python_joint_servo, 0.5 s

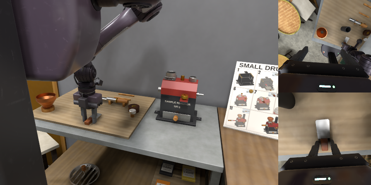R joints 86 4 -127 92 -53 -5 12, 383 0 27, 0 0 -100, -25 -97 0, 37. L joints 138 40 -129 109 -73 31 152, 462 213 352, 0 0 -100, 0 -100 0, 110. Torso joints 835. Base. Camera -336 -255 439, 93 6 -36, 7 -100 2
right.servo_j([1.506, 0.065, -2.213, 1.601, -0.925, -0.091, 0.214])
right.gripper.move(0.037)
left.servo_j([2.410, 0.694, -2.259, 1.909, -1.282, 0.546, 2.646])
left.gripper.move(0.110)
torso.move(0.835)
base.move(0.000, 0.000, 0.000)

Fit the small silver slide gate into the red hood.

right.servo_j([1.507, 0.063, -2.212, 1.599, -0.927, -0.088, 0.214])
right.gripper.move(0.000)
